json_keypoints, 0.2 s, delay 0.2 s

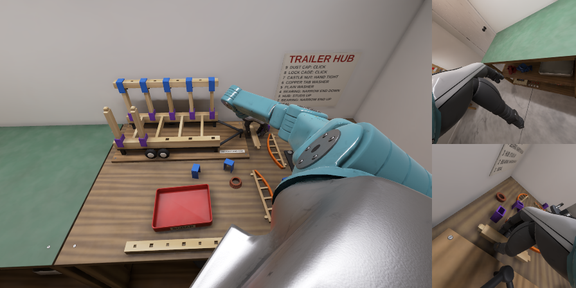R 336 -685 21, 4 -8 -100, -80 -61 1, 20, tips 15 27 124, 21 61 125, 4 62 125. L 472 377 241, 0 0 -100, -100 0 0, 96, tips 15 12 123, 21 -106 124, 4 -106 125. Base. Head -54 44. Camera 98 -67 563, 42 -59 -69, -81 -58 0
{"right": {"points": [330.6, -675.3, 140.1, 351.5, -672.5, 20.3, 320.0, -696.5, 20.8], "thumb": [14.8, 27.1, 124.3], "index": [21.2, 61.0, 125.4], "middle": [3.8, 62.4, 124.8]}, "left": {"points": [471.9, 377.4, 361.2, 413.8, 377.4, 241.3, 529.8, 377.5, 241.2], "thumb": [15.2, 12.0, 123.1], "index": [21.2, -105.7, 124.2], "middle": [4.1, -106.2, 125.3]}, "base": [0.0, 0.0, 0.000], "head": [-0.949, 0.760]}

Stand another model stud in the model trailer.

{"right": {"points": [332.2, -675.5, 220.4, 350.9, -665.2, 101.6, 333.4, -683.0, 100.0], "thumb": [16.9, 47.9, 117.9], "index": [20.3, 46.1, 120.1], "middle": [4.1, 56.4, 122.5]}, "left": {"points": [471.7, 377.5, 361.4, 413.6, 377.6, 241.4, 529.6, 377.7, 241.3]}}
